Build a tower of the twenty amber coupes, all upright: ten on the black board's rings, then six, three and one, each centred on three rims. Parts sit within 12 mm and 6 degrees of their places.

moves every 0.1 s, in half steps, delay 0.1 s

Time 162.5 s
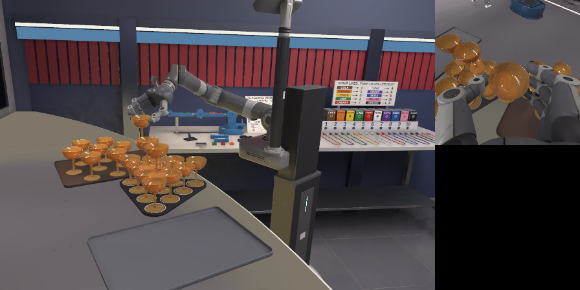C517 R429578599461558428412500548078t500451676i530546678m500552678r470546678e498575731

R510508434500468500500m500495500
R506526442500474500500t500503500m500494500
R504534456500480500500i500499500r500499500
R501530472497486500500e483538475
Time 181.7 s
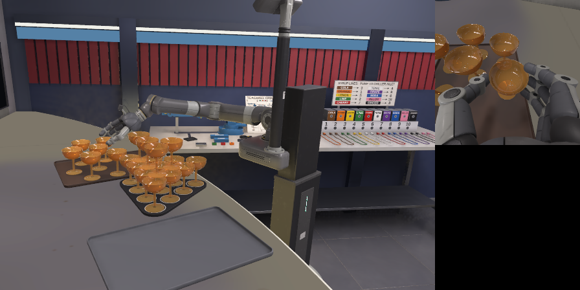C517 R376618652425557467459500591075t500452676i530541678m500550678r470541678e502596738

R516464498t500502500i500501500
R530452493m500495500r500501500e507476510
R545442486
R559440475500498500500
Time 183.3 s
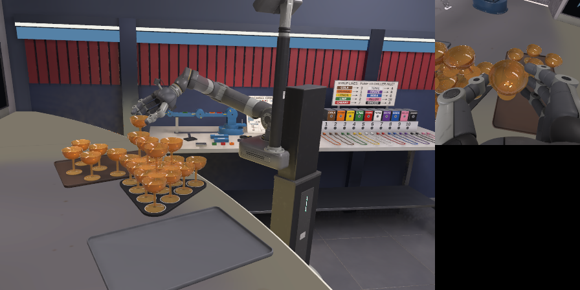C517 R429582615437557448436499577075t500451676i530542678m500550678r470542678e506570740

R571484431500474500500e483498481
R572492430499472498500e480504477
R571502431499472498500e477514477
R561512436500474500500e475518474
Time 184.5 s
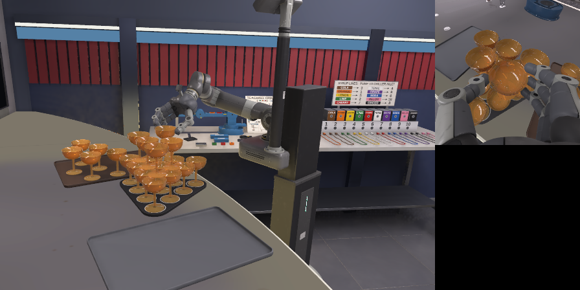C517 R456585586460557428413500549075t500451676i530542678m500550678r470542678e497575729

hold
R495508486
R488518474498500501500
R488522474
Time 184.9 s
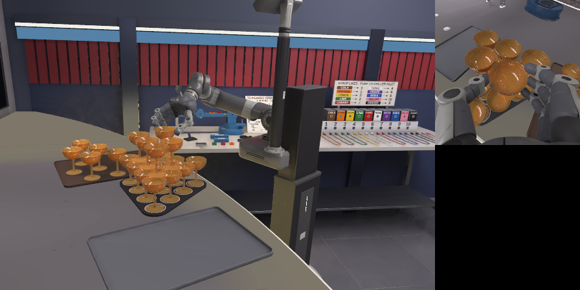C517 R454587583459556428413500549075t500451676i530542678m500550678r470542678e495576727

R493520485
R498514497
R499510498e496516498
Re497512500
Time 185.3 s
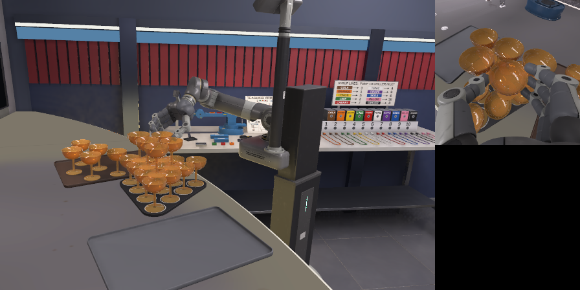C517 R453590581459556428413500549075t500451676i530542678m500550678r470542678e494578726

R502502499
hold
hold
hold
R500500500499500498500t500502500m500497500
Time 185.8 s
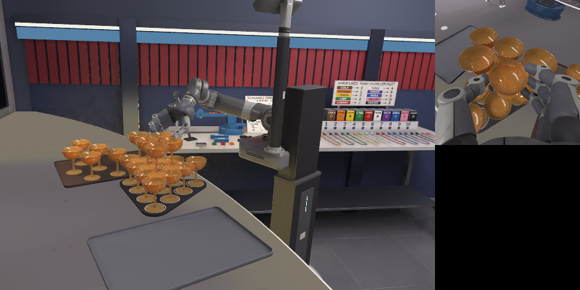C517 R453591581459556428413500549075t500451676i530542678m500550678r470542678e494578725

Rt500499500m500500501
Rt500498500i500502500m500502500r500502500
Rt500497500i500503500m500503500r500503500
Rt500496500i500505500m500504500r500505500
R501498502t500493500i500511500m500507500r500511500
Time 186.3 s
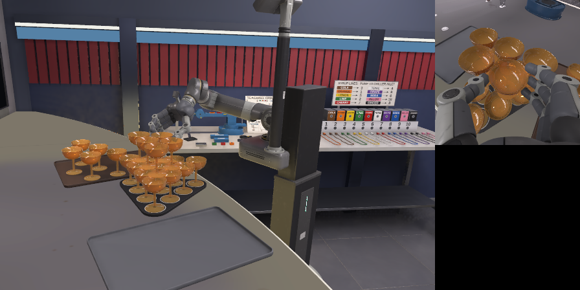C517 R453591581460556428413500549080t500449676i530545678m500552679r470545678e494579726

R504496505502500499500m500504500
R507494512503500498500t500496500m500500499
R511488527
R514484542
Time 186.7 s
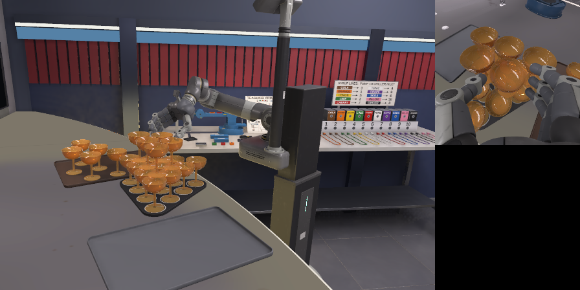C517 R455589584460557428413501549088t500444676i530554678m500555678r470554678e496577728

R507484562500502500500e532506549
R494492578500506500500e540514555
R468506580500510500500e538524554
R444518575500514500500e530528540
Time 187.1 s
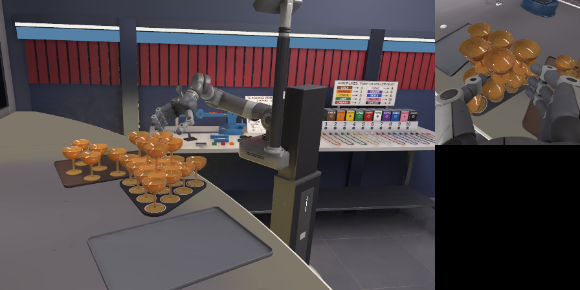C517 R453588600457557430415500553087t500443676i530554678m500554678r470554678e504580740

R427528563502516499500e518532527
R420532553502518499500e508530514
R415534547500518500500
R412534539500518500500
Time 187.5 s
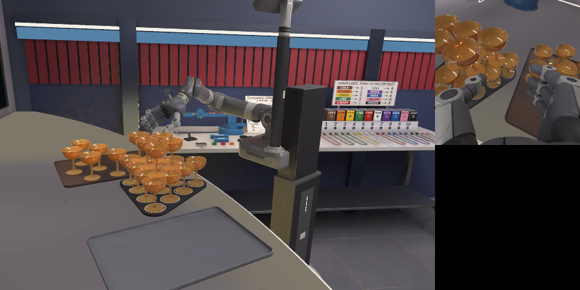C517 R435595613449557436423501563087t500443676i530554678m500554678r470554678e507586743

R410532531501518502500e487518487
R409530522501518502500e480522480
R417528510500516500500e478514474
R431524502500512500500e478510474
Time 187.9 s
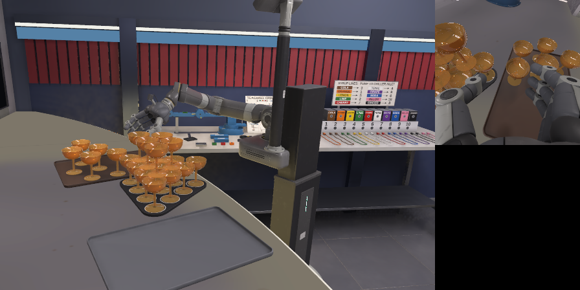C517 R415602618441558443431501572087t500443676i530554678m500554678r470554678e503590740

R452518494501508502500
R470512490
R487508493
R496502498498502501500
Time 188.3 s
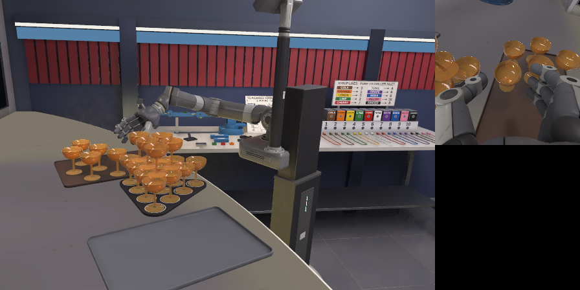C517 R407605617439558445433500574087t500443676i530554678m500554678r470554678e500591735

hold
hold
hold
hold
R487520487t500496500i500504500m500504500r500505500
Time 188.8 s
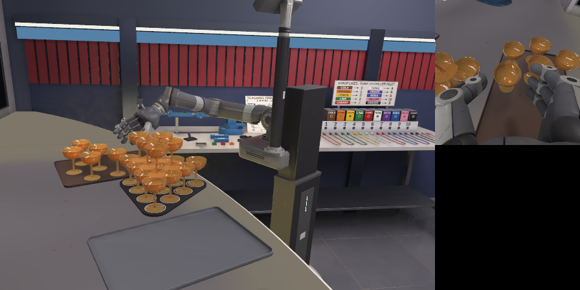C517 R407605617439557445434501575087t500443676i530554678m500554678r470554678e500591736

R472544473501500502500e479528469
R466554468e479532469
R469552473e480532467
R479534483
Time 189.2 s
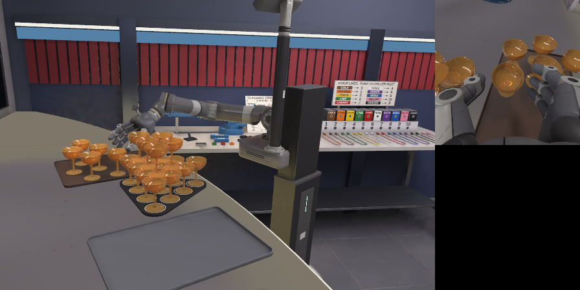C517 R401614611439558446434500575094t500440676i530558678m500558678r470558678e495598729

R489520488
hold
R500502500
hold
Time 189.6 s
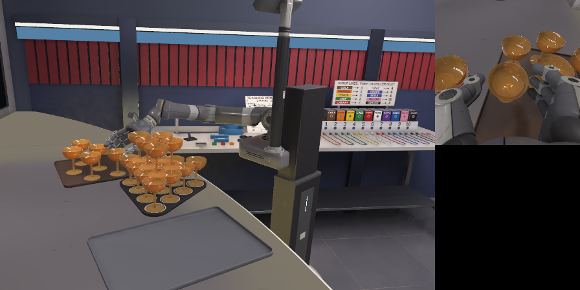C517 R399618609438557446434500575095t500440676i530558678m500558678r470558678e495599728

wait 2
Rt500509499i500491500m500491500r500491500
Rt500503500i500498500m500498500r500498500
Rt500506500i500497500m500497500r500497500
Rt500504500i500495500m500495500r500495500
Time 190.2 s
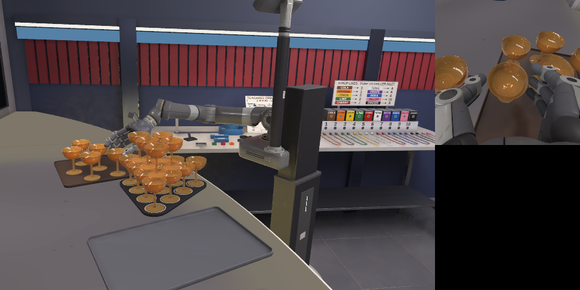C517 R399618609438557446434500575086t500444676i530553678m500553678r470554678e495599728

hold
Rt500504500
Rt500502500i500499500m500499500r500499500
Rt500507500i500497500m500497500r500497500
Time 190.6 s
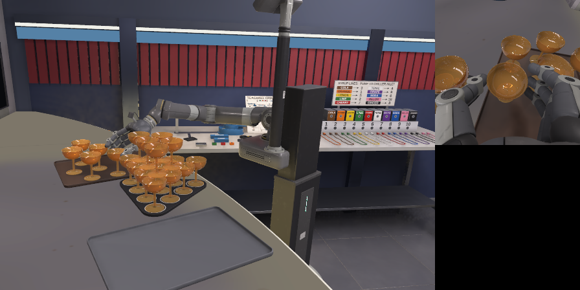C517 R399618609438557446434500575078t500448676i530549678m500549678r470549678e495599728

Rt500511499i500495500m500494500r500495500
Rt500512499i500494500m500493500r500494500
Rt500512499i500494500m500490500r500494500
Rt500508500m500491500
Rt500505500i500499500r500499500
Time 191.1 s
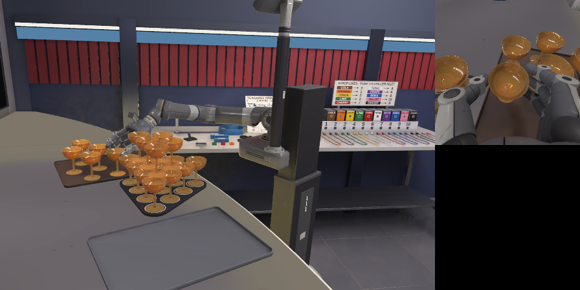C517 R399618609438557446434500575075t500453676i530542678m500551679r470543678e495599728

Rt500503500i500501500m500492499r500501500
Rt500502499i500502500r500502500
Rt500501499i500502500m500493499r500502500
R500496500t500501500i500502500r500502500
R503490500m500495500
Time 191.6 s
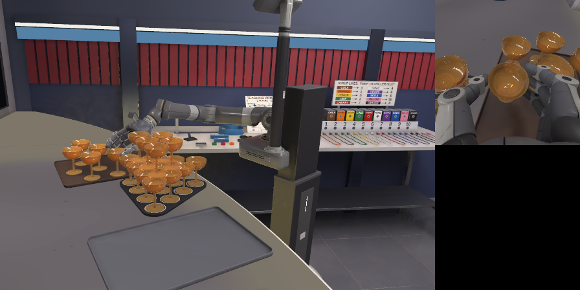C517 R399618609438557446434500575076t500451676i530543678m500550678r470544678e495599728

R511482504502502499500t500502500
R523472513i500501500r500501500
R540464520t500502500e519482531
R559462528r500501500e528486539
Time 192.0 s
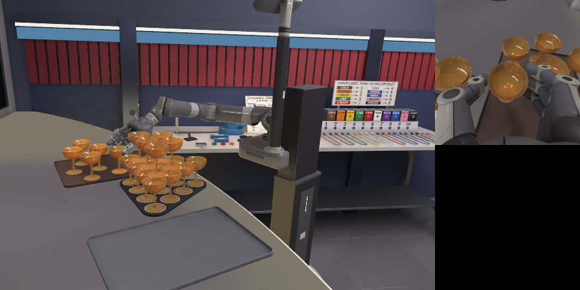C517 R403613611438558447435500576077t500450676i530544678m500550678r470545678e497595731

R573462530e534476547
R585460526499502498500t500503500e538468549
R591464516m500495500e534468542
R593458507500502500500e531458534
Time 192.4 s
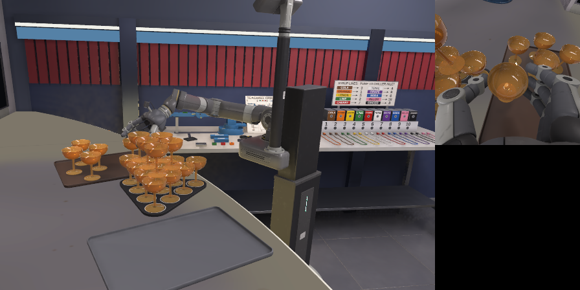C517 R420605617437557447435500576077t500450676i530545678m500550678r470546678e504589741

R593458497t500504500e525450523
R592458485502502499500e517438509
R587454476e510430497
R587454466e505428486
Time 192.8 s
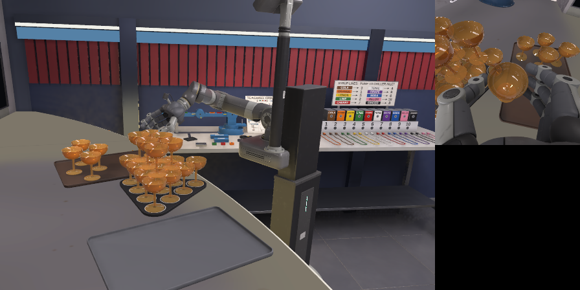C517 R440596616436557448437500578076t500450676i530545678m500550678r470546678e509577744

R584456461500500497500t500503499e501424479
R583458457e500422470
R581460448500502500500e498416461
R578462443t500502500e495416451
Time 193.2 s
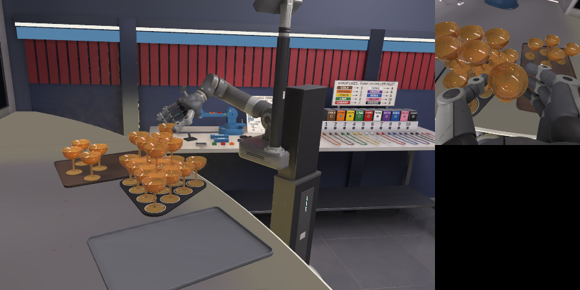C517 R458586607436557449438500578076t500450676i530545678m500550678r470546678e509559738

R576468437e494420442
R572480433e495422431
R558494431t500503500e493432428
R543510434t500504500m500494499e488450428
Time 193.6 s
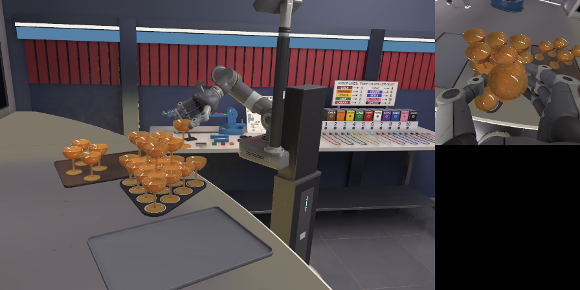C517 R475580593435557450438500579077t500449676i530545678m500549678r470546678e508542724

R523518447t500505500i500499500r500499500e485472441
R507520467e485492461
R499514483m500495500
Rt500504500m500495500
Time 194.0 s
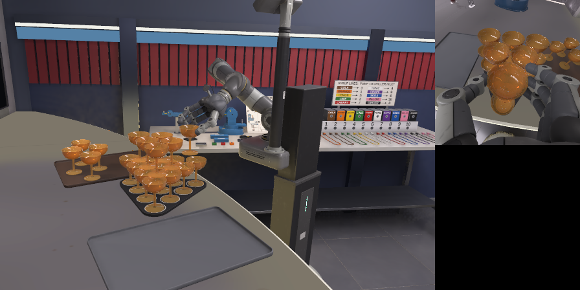C517 R479584583435557450438500579076t500450676i530544678m500549678r470545678e505538714

R500502500t500503500i500501500m500496500r500501500
hold
Rt500502500
hold
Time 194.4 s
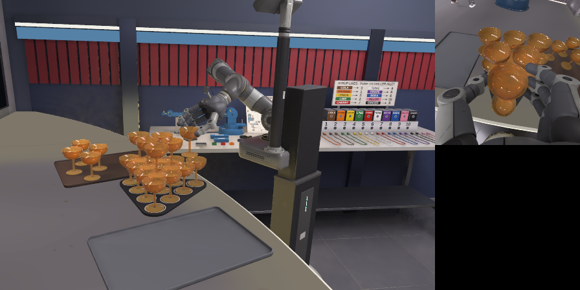C517 R479585582436557449438500578076t500450676i530545678m500550678r470546678e505538714

hold
R488508491t500503500
R478518484m500495499
R481522485
R488518491r500499500e487512487
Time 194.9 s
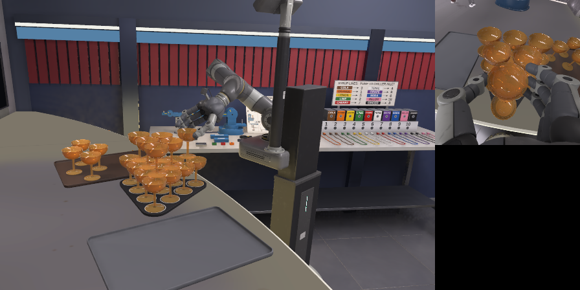C517 R475588580436558449438500579076t500450676i530545678m500549678r470546678e503539712

R495514496t500504499m500495500e490512493
R497510500e495506496
R500506500e499502498
R503502500t500503500m500495500e499502498
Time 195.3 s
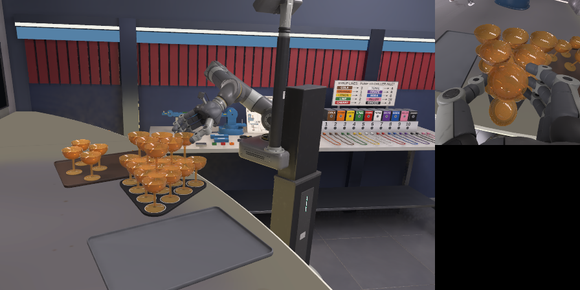C517 R474590579436557449438500579076t500450676i530545678m500550678r470545678e501541711

Rt500502500r500501500
hold
Rm500496500
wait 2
Rt500501500m500498500
Rt500499500m500499500
Rt500498500i500502500m500502500r500502500
Rt500497500i500503500m500503500r500503500
Rt500496500i500505500m500504500r500505500
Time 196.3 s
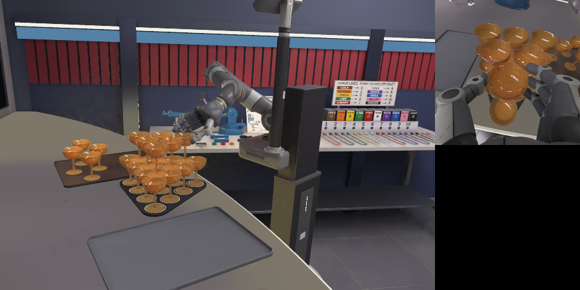C517 R475591579436557449438500578080t500448676i530546678m500551678r470547678e501541711

R500498500t500492500i500511500m500508500r500510500
R504496505t500492500i500511500r500510500
R509492508m500504500
R517482519
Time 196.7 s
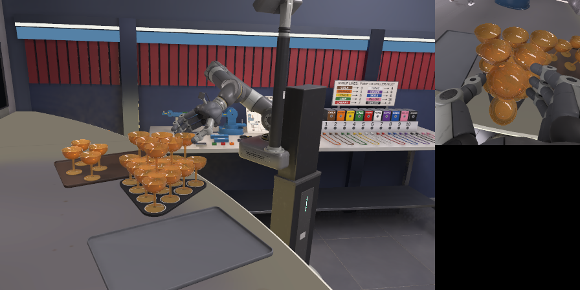C517 R475590580436557449438500578094t500441676i530557678m500558678r470557678e502541712

R520470530
R508456547502502499500e528498547
R488450557502504499500e526512558
R456462561500504500500e519530561
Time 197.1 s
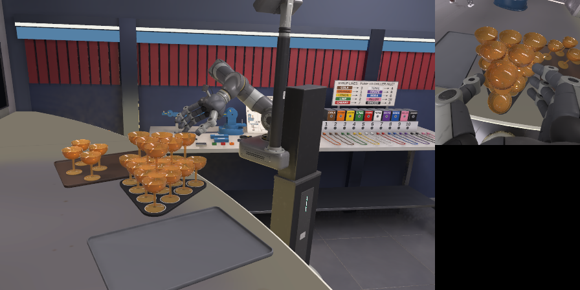C517 R477581589435558450439500579095t500440676i530558678m500558678r470558678e508540722

R428476560500506500500e509542558
R411492555499508498500e501546544
R406506549500508500500e497548535
R406514544500508500500e492548526
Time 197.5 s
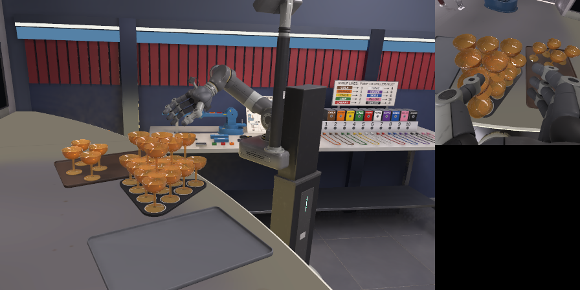C517 R459579602433558453443500582095t500440676i530558678m500558678r470558678e509550732

R406516542500508500500e490548520
R406518542501506502500e489548516
R408522540500506503500e489550516
R406524539498506501500e487548510
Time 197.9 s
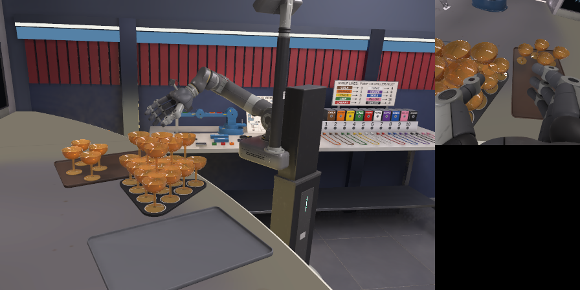C517 R438583611431558456447500585095t500440676i530558678m500558678r470558678e506561736

R405526537500506500500e485546504
R407530536500506500500e486544501
R408530535e486548501
R408530535500504503500e484548495
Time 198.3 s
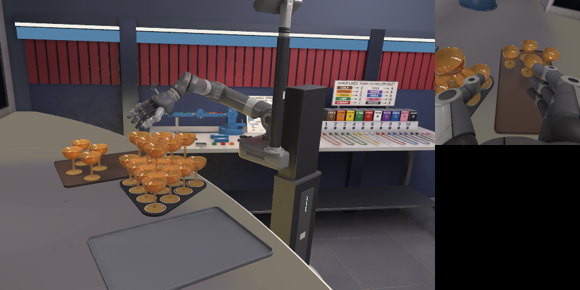C517 R416589619430558459449500586095t500440676i530558678m500558678r470558678e503572736

R407534533e484546492
R409536532e482542486
R413538531498502501500e483546488
R424538525e483542485
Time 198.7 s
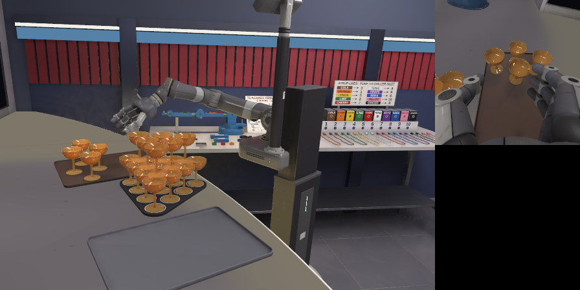C517 R396598626429558460451500587095t500440676i530558678m500558678r470558678e499581733

R436536519e484534482
R455528507
R473520501
R489510498501502502500
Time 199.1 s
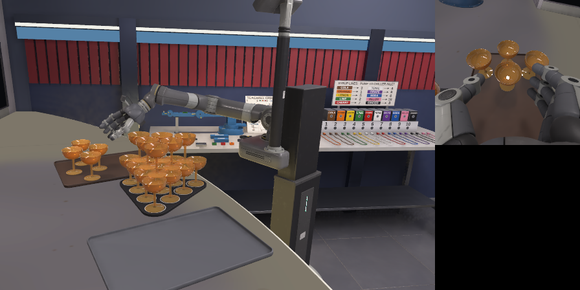C517 R385605629429558460451500587095t500440676i530558678m500558678r470558678e496587730

hold
hold
hold
hold
R483522491498500501500
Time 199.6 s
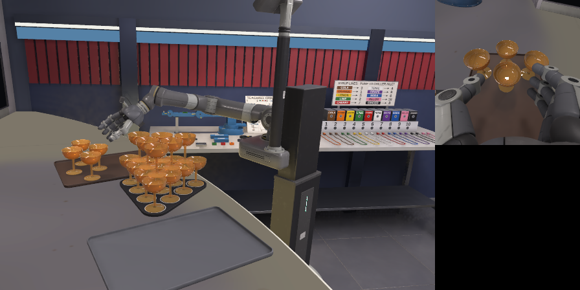C517 R385605629429558461452500588095t500440676i530558678m500558678r470558678e496587730

R465544481e483532475
R460554478
R464550479498502501500
R477534487
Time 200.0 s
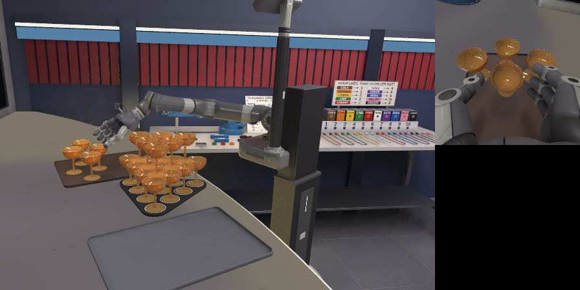C517 R377614625429558460452500588095t500440676i530558678m500558678r470558678e492593724

R487520493e492516486
R495508496500500500500e498514494
Re499506498
hold
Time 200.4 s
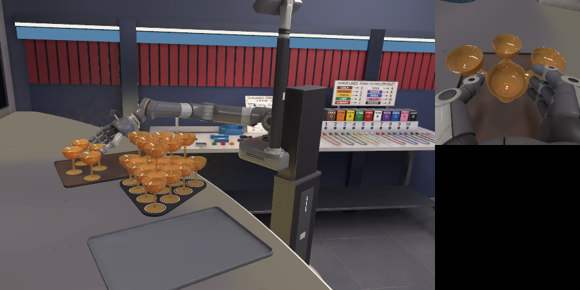C517 R375618623428557460452501588095t500440676i530558678m500558678r470558678e491595722

hold
hold
hold
hold
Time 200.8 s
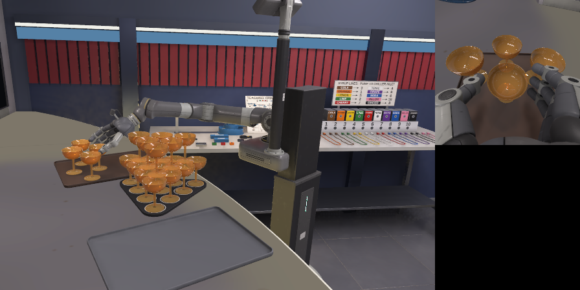C517 R375618623428557461452501588095t500440676i530558678m500558678r470558678e491595722

Rt500505500i500495500m500496500r500495500
R500500500t500506500i500489500m500489500r500489500
Rt500506500i500494500r500494500
Rt500508500i500495500m500495500r500495500
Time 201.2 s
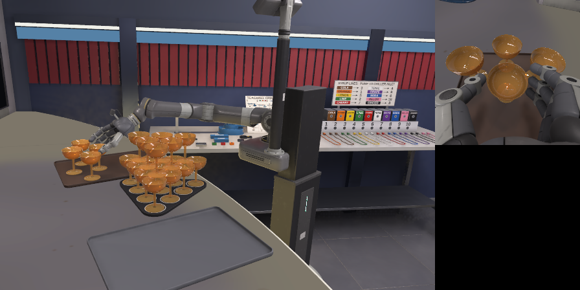C517 R375618623428557461452501588083t500444676i530550678m500550678r470550678e491595722

Rt500504500i500497500m500497500r500497500
Rt500501500i500499500m500499500r500499500
Rt500504500i500497500m500495500r500497500
Rt500509499i500496500m500493499r500496500
Rt500511499i500495500m500492499r500495500
